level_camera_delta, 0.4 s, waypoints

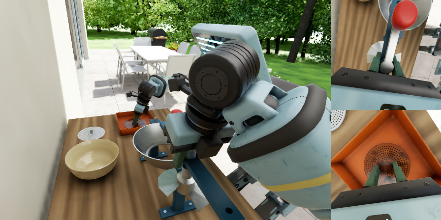R -147 522 933, -32 95 3, 10 1 100, 38. L 54 254 302, -11 94 32, 94 0 34, 28. Base. Camera 544, 2 43 90, 100 -4 0

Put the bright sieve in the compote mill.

R499454499499499500504 L501498501500501500472 B499500500
